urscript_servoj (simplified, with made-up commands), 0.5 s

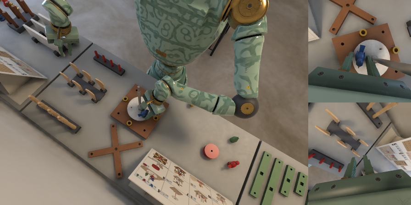R joints 94 70 -96 128 100 -103 39, 419 -333 228, 23 -16 -96, 76 -58 28, 22. L joints 57 37 -88 117 53 -82 79, 416 83 68, 39 -22 -89, -50 -86 0, 38. Torso joints 347. Base. Camera 642 237 832, -36 -18 -92, -54 84 5
right: servoj([1.6463, 1.2260, -1.6698, 2.2288, 1.7512, -1.7990, 0.6756])
right: rq_move(204)
left: servoj([0.9884, 0.6502, -1.5276, 2.0390, 0.9336, -1.4252, 1.3723])
left: rq_move(167)
set_torso([0.347])
set_base([0.000, 0.000, 0.0000])

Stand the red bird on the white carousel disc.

left: servoj([1.1263, 0.8657, -1.4718, 2.2093, 1.3277, -1.5746, 1.2986])
set_base([0.000, 0.000, -0.0001])
